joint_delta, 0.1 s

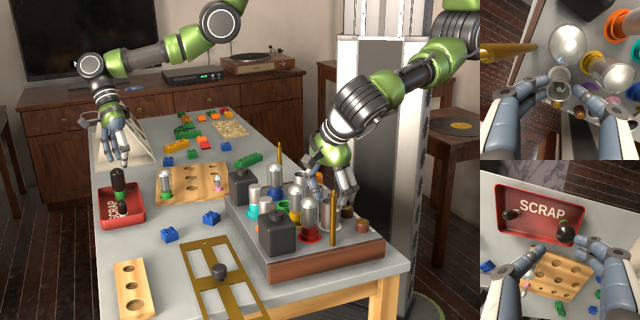R joints 51 20 60 35 -100 61, 417 -542 124, 0 0 -100, -38 -93 0, 43, tips 0 -31 146, 12 30 147, -12 30 147. L joints -20 -4 87 40 -83 88, 391 33 109, 0 0 -100, -30 -95 0, 35, tips 0 27 144, 12 -24 146, -12 -25 145. Torso joints 824. Base. Camera 1225 349 570, -78 -50 -38, -52 85 -6

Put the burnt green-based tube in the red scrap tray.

R473388665514472555500t500500500i500499500m500499500 L492493554497454520504t500501500i500496500m500499500 B500500500
